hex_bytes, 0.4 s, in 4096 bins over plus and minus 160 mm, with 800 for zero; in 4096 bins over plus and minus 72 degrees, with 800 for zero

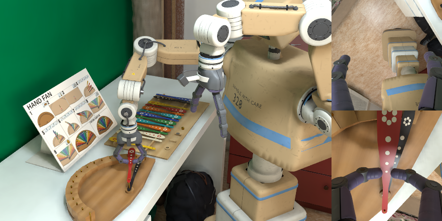R -135 895 1294, 0 100 0, 100 0 2, 12, tips 0 -15 129, 0 14 130. L 108 510 938, 0 100 0, -44 0 90, 126, tips 0 75 146, 0 -74 147. Base. Camera 1678, 0 46 89, 100 0 0

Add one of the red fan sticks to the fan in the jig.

80480187D800800800FFF800800800800800800800800800800800800000800800800800800800800800800
